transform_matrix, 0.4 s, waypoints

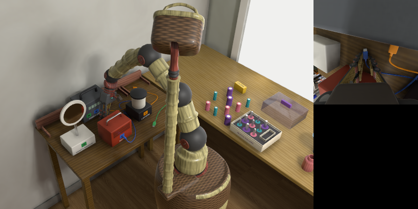R 602 181 807, -14 34 -93, 35 -86 -37, 18. Base. Camera -784 827 2221, 61 -45 -65, -58 -81 2
matrix: 0.925 0.354 -0.139 0.602 0.381 -0.860 0.340 0.181 0.001 -0.367 -0.930 0.807; gripper: 0.018
base: 0.000 0.000 0.000

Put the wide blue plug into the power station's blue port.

matrix: 0.925 0.374 -0.070 0.598 0.380 -0.910 0.167 0.183 -0.001 -0.181 -0.983 0.802; gripper: 0.013
base: 0.000 0.000 0.001
